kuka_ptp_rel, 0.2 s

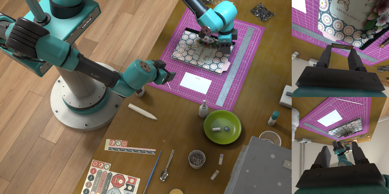R joints -5 50 88 -144 -38 76, 726 15 202, 12 66 -74, -98 17 0, 59. L joints 3 62 58 -21 48 30, 845 315 94, 22 -6 -97, -37 92 -14, 48. Camera 1174 -530 1349, -35 32 -88, 81 58 -11

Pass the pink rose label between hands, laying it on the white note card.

L: PTP_REL {A1 -0.78, A2 -1.13, A3 0.54, A4 5.09, A5 2.33, A6 4.30}
L: GRIP(46.6)
